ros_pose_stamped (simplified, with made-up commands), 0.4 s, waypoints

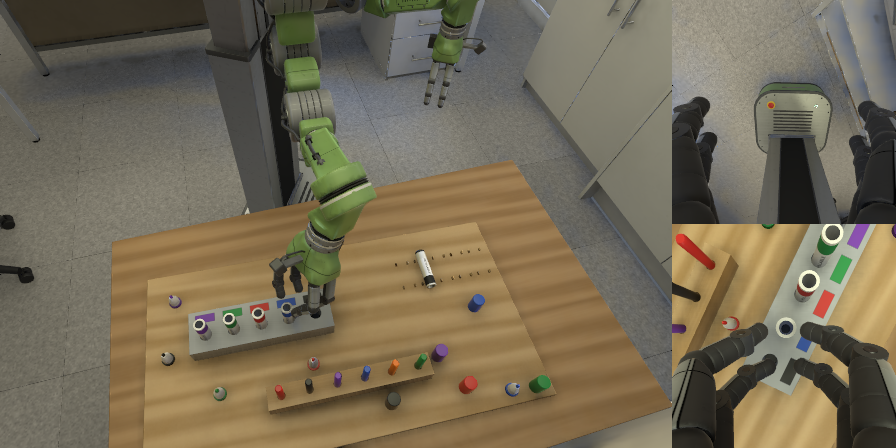R 219 -651 118, -22 -32 -92, -82 58 0, 28, tips 19 -21 146, 18 22 147, -18 17 145, -18 -16 145. L 384 59 79, 0 0 -100, 0 -100 0, 126, tips 18 74 147, 18 -74 147, -18 -74 147, -18 74 147. Base. Camera 354 -933 831, -13 53 -84, 96 26 2
right_pose: {position: {x: 0.2190, y: -0.6513, z: 0.1179}, orientation: {x: 0.449, y: -0.870, z: 0.094, w: 0.178}}
right_gripper: {position: 0.0277}
right_thumb: {thumb_x: 0.0189, thumb_y: -0.0213, thumb_z: 0.1465}
right_index: {index_x: 0.0184, index_y: 0.0224, index_z: 0.1468}
right_middle: {middle_x: -0.0184, middle_y: 0.0167, middle_z: 0.1446}
right_ring: {ring_x: -0.0184, ring_y: -0.0160, ring_z: 0.1446}
left_pose: {position: {x: 0.3841, y: 0.0593, z: 0.0792}, orientation: {x: -1.000, y: 0.000, z: 0.001, w: 0.001}}
left_gripper: {position: 0.1261}
left_thumb: {thumb_x: 0.0184, thumb_y: 0.0740, thumb_z: 0.1466}
left_index: {index_x: 0.0184, index_y: -0.0741, index_z: 0.1465}
left_middle: {middle_x: -0.0184, middle_y: -0.0741, middle_z: 0.1465}
left_ring: {ring_x: -0.0184, ring_y: 0.0741, ring_z: 0.1465}
base: {forward: 0.0000, left: 0.0000, turn_left: 0.000}

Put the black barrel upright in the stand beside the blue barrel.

right_pose: {position: {x: 0.2601, y: -0.6167, z: 0.1486}, orientation: {x: 0.544, y: -0.829, z: 0.070, w: 0.108}}
right_gripper: {position: 0.0222}
right_thumb: {thumb_x: 0.0186, thumb_y: -0.0200, thumb_z: 0.1465}
right_index: {index_x: 0.0184, index_y: 0.0196, index_z: 0.1468}
right_middle: {middle_x: -0.0184, middle_y: 0.0202, middle_z: 0.1469}
right_ring: {ring_x: -0.0184, ring_y: -0.0202, ring_z: 0.1469}
left_pose: {position: {x: 0.3841, y: 0.0594, z: 0.0790}, orientation: {x: -1.000, y: 0.000, z: 0.000, w: 0.000}}
